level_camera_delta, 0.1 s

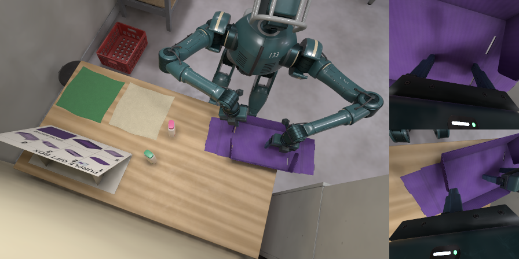R 242 951 383, 35 93 -8, 91 -36 -20, 0. L 453 1048 298, 0 100 -1, 98 0 -22, 89. Base. Camera 1883, 5 94 35, 100 -5 0

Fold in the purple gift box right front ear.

R470503506498500490500 L501510501501500499501 B500500500
